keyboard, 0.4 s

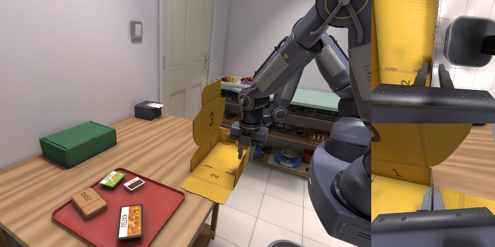R 213 398 857, -82 55 12, 15 2 99, 2. L 224 378 634, 8 98 15, 88 0 -47, 24. Base. Camera 1226, 2 38 92, 100 -4 0

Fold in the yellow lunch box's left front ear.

R> x2 L> d10 r13 s54 k1 q13 l2 x24
